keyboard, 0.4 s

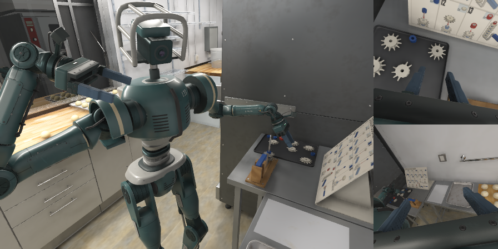R -171 124 510, 93 37 -5, -9 8 -99, 110. L 523 585 1004, 47 82 -33, -55 -1 -83, 44. Base. Camera 677, -2 41 91, 100 5 0

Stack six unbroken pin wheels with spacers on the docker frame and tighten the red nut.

L> d57 f25 s38 q6
